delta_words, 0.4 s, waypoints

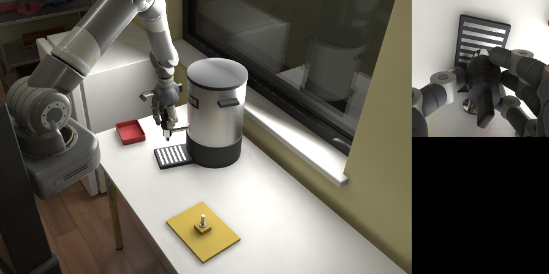R -123 967 1355, 1 100 1, -45 0 89, 39, tips 0 -28 176, 30 18 176, 0 34 179, -30 17 176. Camera 1163, 2 61 79, 100 -3 0

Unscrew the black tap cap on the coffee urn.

R up 5 away 2 tipnear 1 ccw 49 close 14t500505498i500504501m500487497r500505501
